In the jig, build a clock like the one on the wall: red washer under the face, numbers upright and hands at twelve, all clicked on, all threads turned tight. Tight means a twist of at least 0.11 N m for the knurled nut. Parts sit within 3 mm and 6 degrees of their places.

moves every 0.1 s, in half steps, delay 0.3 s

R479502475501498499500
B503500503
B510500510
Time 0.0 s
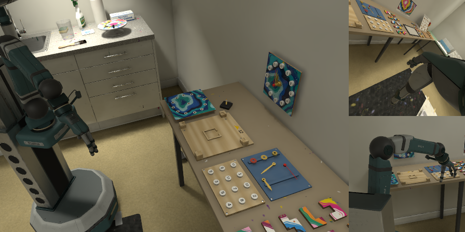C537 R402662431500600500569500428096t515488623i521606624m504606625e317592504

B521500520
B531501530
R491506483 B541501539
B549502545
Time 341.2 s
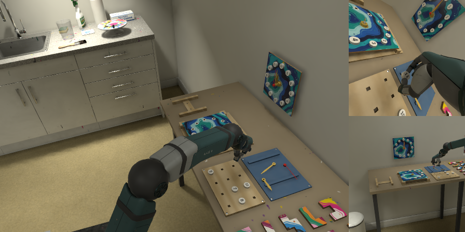C537 R553697437499600499570501572010t517528606i518563608m506543569e469623352

hold
R489500509
hold
hold
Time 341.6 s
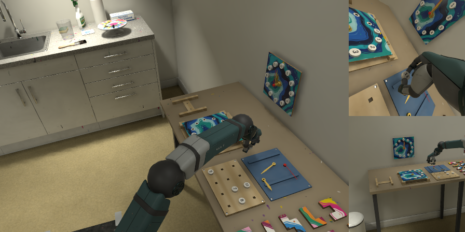C537 R562697447499600499570501572010t517528606i518563608m506543569e477634360

R486502506
hold
B507500500
B518500500
B531500499
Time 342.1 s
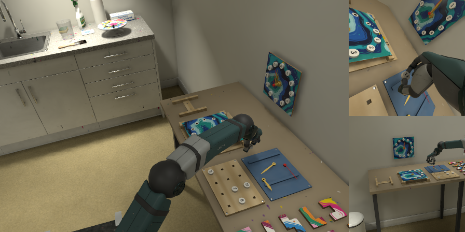C537 R563697447500600500570500571010t517528606i518563608m506543569e477634360

B542500499
B551500499
B558500500
B563500500
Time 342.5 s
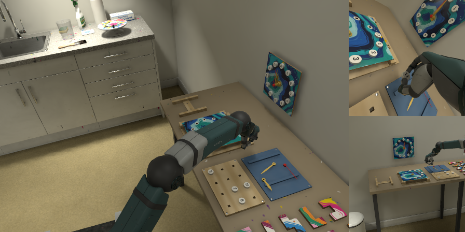C537 R561697453500600500570500571010t517528606i518563608m506543569e475634367

B565500499
B563500499
B559500499
B553500499
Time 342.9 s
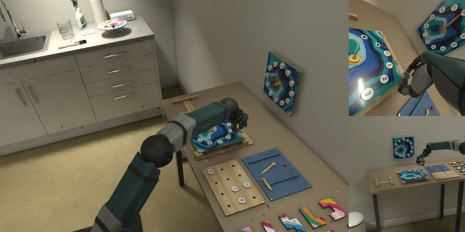C537 R554697476500600500570500571010t517528606i518563608m506543569e468634390

B545500499
B535500500
B523500500
B510500500
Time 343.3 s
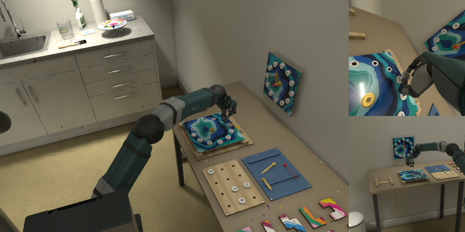C537 R547697501500600500570500571010t517528606i518563608m506543569e461634414

hold
hold
R484524499 B500500500
R484548496499502499500
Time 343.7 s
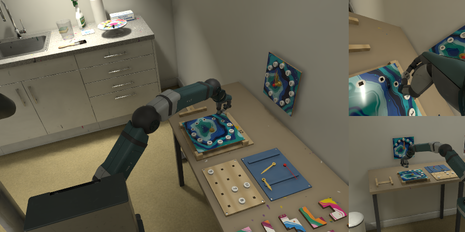C537 R544697511500600500570500571010t517528606i518563608m506543569e458634424

R487552496500504500500
R487544499
R486526503
hold
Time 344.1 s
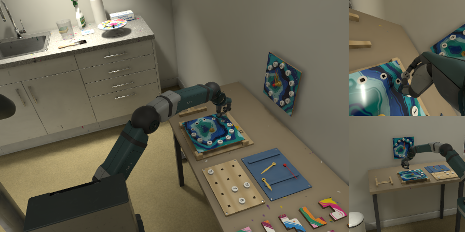C537 R543702510500600500571500571010t517528606i518563608m506543569e458634424

hold
hold
hold
hold
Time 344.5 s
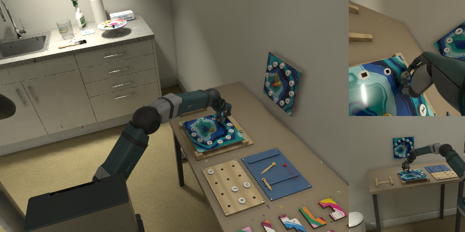C537 R543708509500600500571500570010t517528606i518563608m506543569e458634424

hold
R487504505
R487506505
R489508506t500502499i500498500
R489510506
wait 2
R488502508499500499500
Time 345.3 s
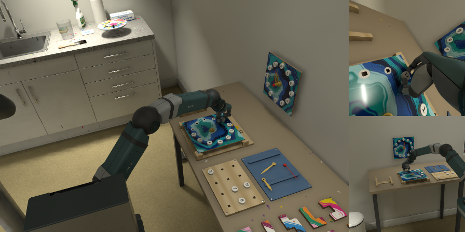C537 R543709508500600500571500570010t517528606i518563608m506543569e458634424

hold
hold
Rt500500499i500499500
Rt501500500i500499500
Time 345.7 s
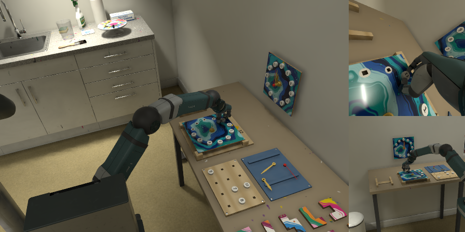C537 R543709508500600500571500570009t518529606i518563608m506543569e458634424

Rt500498500i500502500
Rt499495501i499504500
Rt499495501i499505499
Rt499497500i499505500
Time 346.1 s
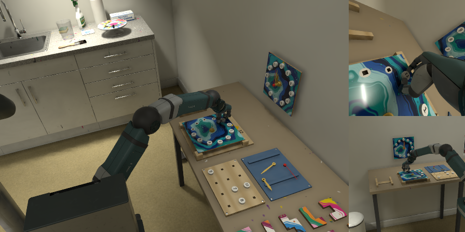C537 R543709508500600500571500570010t518528606i518563609m506543569e458634424

Rt500500499m500500503
Ri500501500m500500504
R488496508t500501500m500500504
R488490508m500500503
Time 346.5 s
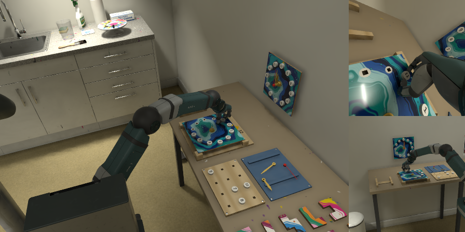C537 R543710508500600500571500570017t517524607i517568608m506543569e458634424

R488486508
R488484508
R488488508
hold
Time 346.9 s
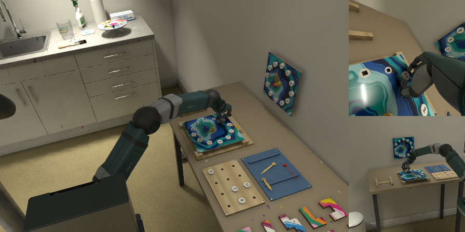C537 R543709508500600500571500570017t517525606i517569608m506543573e458634424

hold
hold
R485500508t501505500i501495500
hold
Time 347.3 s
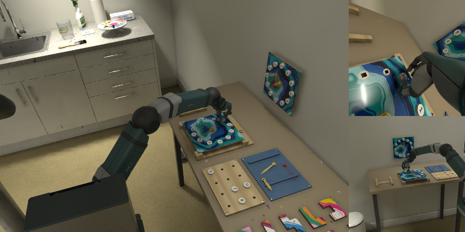C537 R543706508500600500571500570017t517525606i517569608m506543574e458634424

Rt500504500i500495500
Rt500502500i500495500
Ri501495500
Rt500497500i501494500
Ri501494500
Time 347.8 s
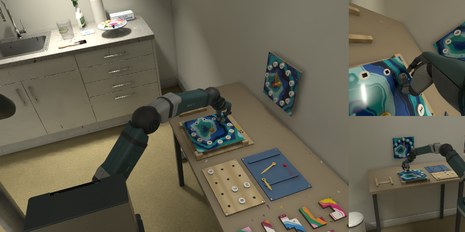C537 R543706508500600500571500570010t518529607i518564608m506543574e458634424

Ri500495500
Ri500494500
R488502508i501494500
R488506508t500503499i501498498
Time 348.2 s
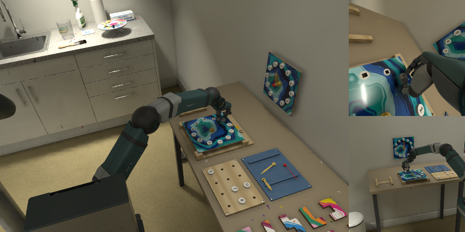C537 R543706508500600500571500570008t518527607i519558608m506543574e458634424

R486510506t501511497i502493495m500500498
R486514506t500505500i500499500m500500501
R488514508t500504500m500500501
R488514508t500503501
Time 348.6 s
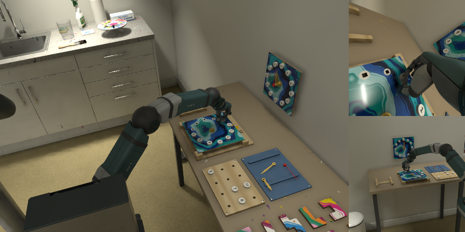C537 R543707508500600500571500570005t518528606i520552607m506543574e458634424

R488518508i499502502
R488522508t500504501
R488528508t500504501
R489532506
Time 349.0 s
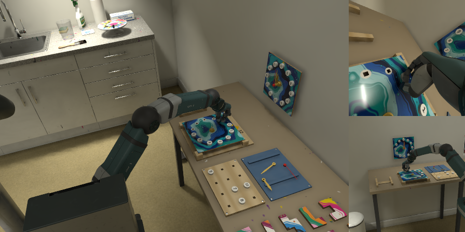C537 R543708508500600500571500570000t518535605i520549606m506543574e458634424

R490534507t500504501
R490536507
hold
hold
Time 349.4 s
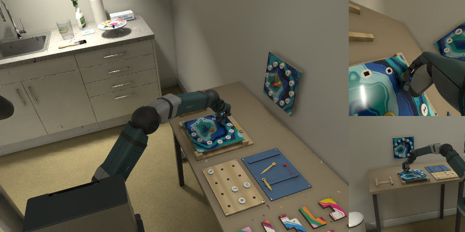C537 R543708508501600501571499570000t517537605i520549605m506543574e458634424

R490516507t500488502i497520503
R490494507t499484501i496528502
R490472507t500482501i496530501
R487452505t500487500i498520499
R482452502t500497501i500501500
R479464499t500502501i501492501
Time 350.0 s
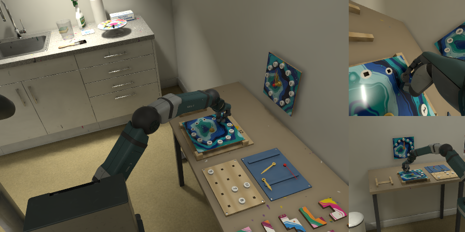C537 R543708509500600500571500570007t517531606i518563607m506543574e458634424

R467478491499500499500
R454490482
R438496470i500498500
R428498463499500499500
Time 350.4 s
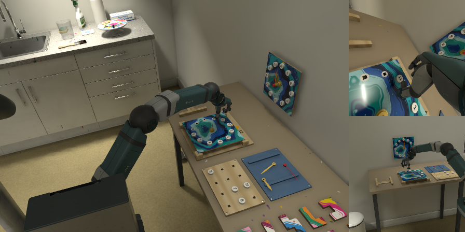C537 R542699508500600500571500570024t517521607i516576607m506543574e456631422

R435498467
R448500479499500499500
R466502493
hold
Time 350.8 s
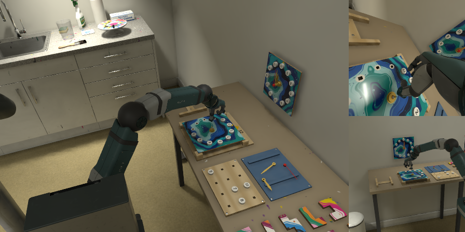C537 R532697500500600500570500571019t517523607i517571608m506543574e448622415

hold
hold
hold
hold
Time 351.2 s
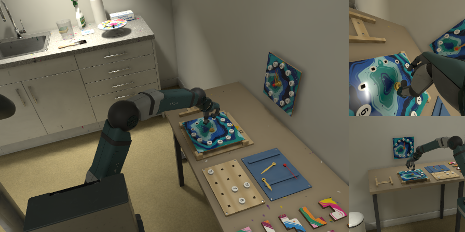C537 R527697496500600500570500571019t517523607i517571607m506543574e444618411

B498500500
B491500500
B480500500
B468500499
B458500499
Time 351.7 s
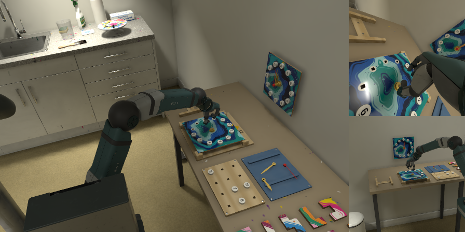C537 R527697496500600500570500571019t517523607i517571607m506543574e444618411

B450500499
B443500499
B438500499
B434500499
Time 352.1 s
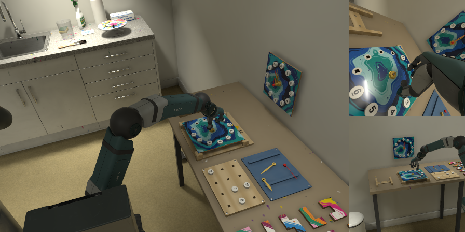C537 R531697484500600500570500571019t517523607i517571607m506543574e448618399

B433500499
B433500499
B435500499
B438500499
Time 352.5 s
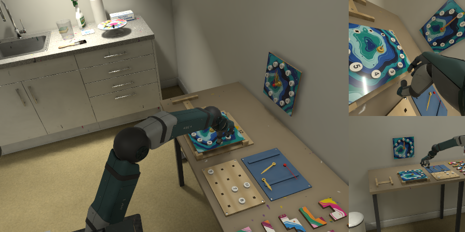C537 R539697458500600500570500571019t517523607i517571607m506543574e455618374

B444500499
B452500499
B461500499
B470500500
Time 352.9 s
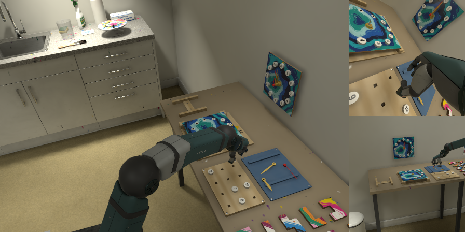C537 R547697431500600500571500571019t517523607i517571607m506543574e464618347

B481500500
B491500500
hold
hold
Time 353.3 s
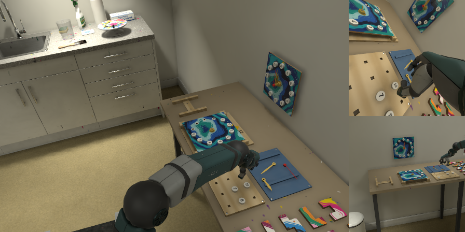C537 R553697414500600500571500571019t517523607i517571607m506543574e469618330

hold
hold
R486502509
hold
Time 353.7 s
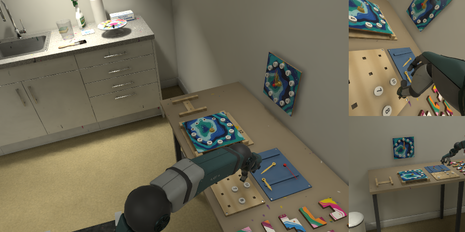C537 R553697412500600500571500571019t517523607i517571607m506543574e469618328

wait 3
R486522509i500499500
R485546510t500501499i500498499m500500498
R485564510i500499500m500500499
R486570509t500502499i500498499m500500498
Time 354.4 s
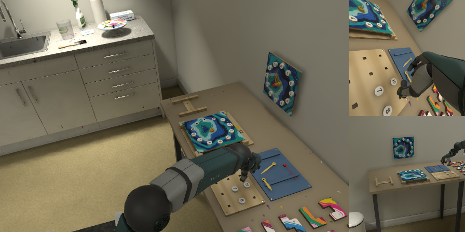C537 R553697412500600500571500571019t517523607i517571607m506543574e469618328

R488562508t500501500i500500501m500500501
R488544508t500500501
R486524509
R486508509
